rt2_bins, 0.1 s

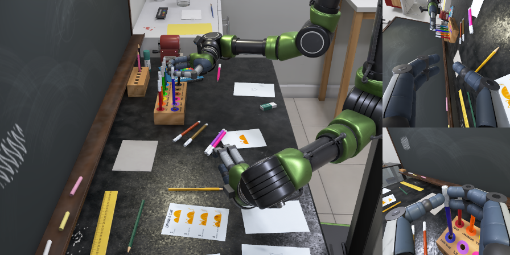R 564 -124 173, 70 71 -5, 71 -70 0, 4, tips 0 -11 129, 12 10 130, -12 11 130. L 377 262 143, 46 -87 -15, -14 10 -99, 22, tips 0 20 146, 12 -19 147, -12 -18 146. Base. Camera 326 1044 734, 13 -83 -54, -99 -14 -2

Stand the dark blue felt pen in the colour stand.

0 128 128 127 128 128 128 255 128 128 128 128 128 128 128 127 128 128 128 128 128 128 128 211 128 128 128 128 128 128 128 128 128 128 128 128
